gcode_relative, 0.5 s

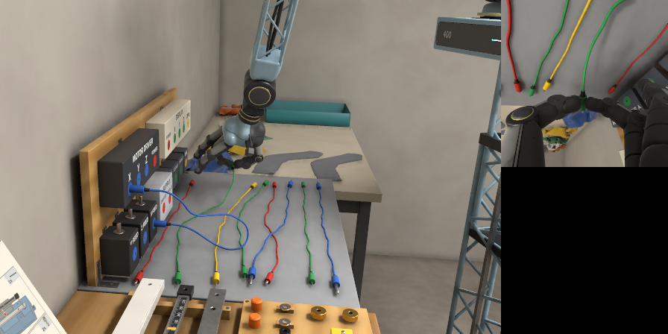R 667 -256 87, 17 -45 -88, 98 5 17, 4, tips 0 -17 159, 30 95 176, 0 11 161, -30 95 176. Base. Camera 880 1143 529, -18 -94 -30, -98 18 4

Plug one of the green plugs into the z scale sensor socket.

G91 G1 X10.4 Y28.2 Z-3.9 A0.7 B-8.7 C19.3 S0.0
